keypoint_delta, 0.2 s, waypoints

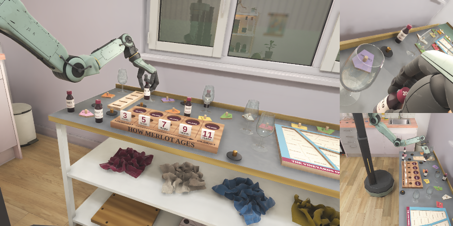R -99 327 1151, 0 100 0, 100 0 3, 25, tips 19 33 149, 31 77 150, 8 77 149, -13 50 70. Base. Camera 436, 3 38 93, 100 -8 0

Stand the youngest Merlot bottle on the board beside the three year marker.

R509483455515500500485500501t502518496i498489497m500493498r500501498
